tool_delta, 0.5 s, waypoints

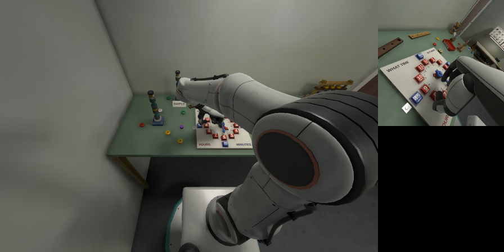R 123 544 482, 2 100 -1, 96 -2 28, 20, tips 24 37 155, 24 96 156, 9 62 105, -14 57 94, -30 56 84. Base. Head 0 50. Camera 1410, 0 77 64, 100 0 0

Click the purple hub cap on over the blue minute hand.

R570361524499502439501t500500499i500499500m500500500r500500500l500500500 B500500500 E501500
